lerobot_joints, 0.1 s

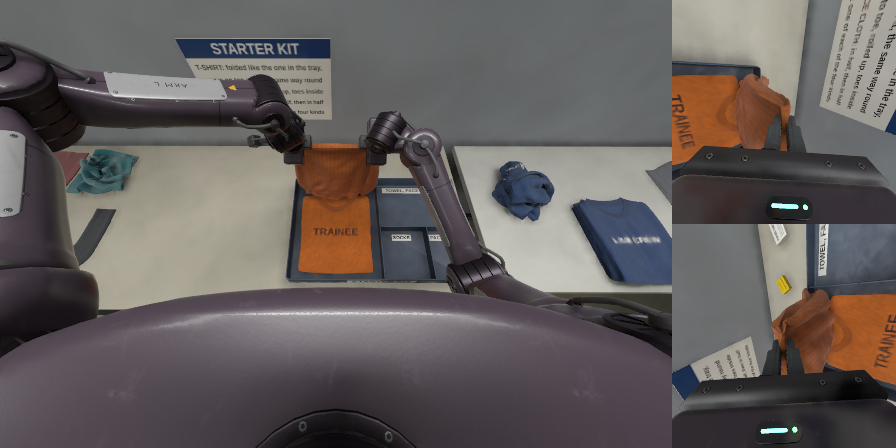R joints 26 12 -22 97 -38 -79 -28, 623 -104 319, 61 1 -79, -79 1 -61, 7. L joints 100 28 -116 95 -52 -27 63, 625 108 318, 60 1 -80, 80 -1 60, 7. Torso joints 944. Base. Head 0 63. Camera 121 0 815, 45 0 -89, 0 -100 0
{"right_j1.pos": 25.7, "right_j2.pos": 11.9, "right_j3.pos": -22.2, "right_j4.pos": 97.4, "right_j5.pos": -37.8, "right_j6.pos": -79.4, "right_j7.pos": -27.6, "right_grip.pos": 7, "left_j1.pos": 100.0, "left_j2.pos": 27.9, "left_j3.pos": -116.3, "left_j4.pos": 94.8, "left_j5.pos": -52.1, "left_j6.pos": -27.2, "left_j7.pos": 62.6, "left_grip.pos": 7, "t1.pos": 944.4, "forward.pos": 0.0, "left.pos": 0.0, "turn_left.pos": 0.0, "pan.pos": -0.1, "tilt.pos": 63.0}

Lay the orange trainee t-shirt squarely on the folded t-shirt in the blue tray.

{"right_j1.pos": 22.8, "right_j2.pos": 13.4, "right_j3.pos": -23.2, "right_j4.pos": 100.1, "right_j5.pos": -37.3, "right_j6.pos": -79.3, "right_j7.pos": -26.5, "right_grip.pos": 5, "left_j1.pos": 98.9, "left_j2.pos": 28.7, "left_j3.pos": -116.5, "left_j4.pos": 97.6, "left_j5.pos": -52.8, "left_j6.pos": -29.4, "left_j7.pos": 64.7, "left_grip.pos": 5, "t1.pos": 944.4, "forward.pos": 0.1, "left.pos": 0.2, "turn_left.pos": 0.0, "pan.pos": 0.0, "tilt.pos": 63.0}
